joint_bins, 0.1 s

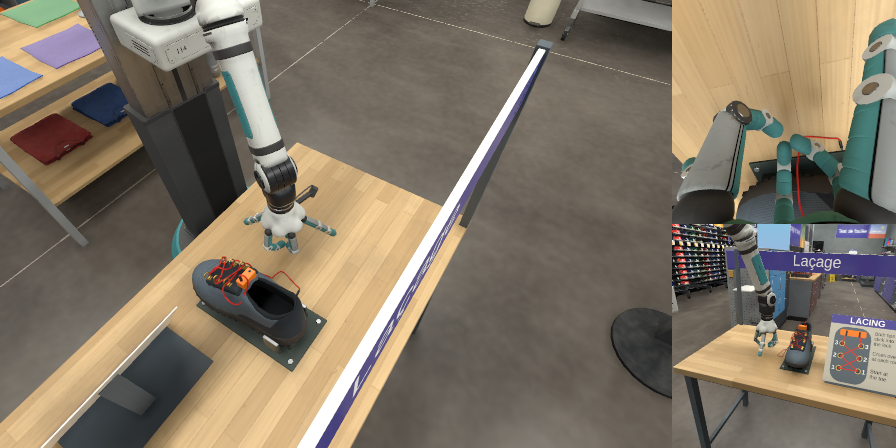R joints 16 62 92 -1 27 42, 579 -148 56, -2 0 -100, 53 -85 -1, 14, tips 0 -15 133, 113 -37 129, 9 12 133, -9 12 133, -113 -37 129. Torso joints 859. Base. Camera 1028 -482 849, -39 46 -80, 76 65 0

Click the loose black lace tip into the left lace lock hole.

129 133 121 128 130 141 22 128 128 128 128 128 128 128 128 128 128 128 128 128 128 128 128 128 128 128
